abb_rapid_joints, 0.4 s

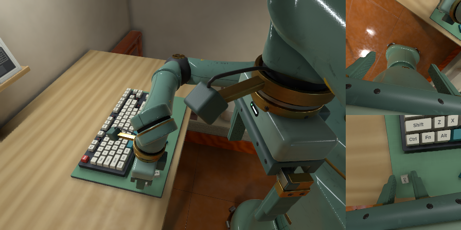R joints 110 23 -79 104 -146 124 46, 576 -67 37, 18 -3 -98, -17 -98 0, 31. L joints 158 25 -83 104 -91 130 -140, 411 76 293, 0 0 -100, 0 -100 0, 110. Torso joints 84. Base. Camera 533 227 537, -8 -72 -69, -100 8 3
T_ROB_R: MoveAbsJ [110.0,22.8,-79.1,103.9,-145.5,124.2,45.5], vmax, fine, tool0;
T_ROB_R: g_MoveTo 31.3;
T_ROB_L: MoveAbsJ [158.0,25.5,-82.8,103.6,-90.6,129.6,-140.3], vmax, fine, tool0;
T_ROB_L: g_MoveTo 110.0;
Set_torso [84.4];
Set_base [0.0,0.0,0.0];

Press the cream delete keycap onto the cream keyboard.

T_ROB_R: MoveAbsJ [109.8,23.1,-80.3,104.2,-144.7,122.3,46.5], vmax, fine, tool0;
T_ROB_R: g_MoveTo 24.3;
T_ROB_L: MoveAbsJ [158.2,25.5,-82.8,103.5,-90.6,129.7,-140.4], vmax, fine, tool0;
Set_torso [83.5];
Set_base [0.2,0.0,0.0];
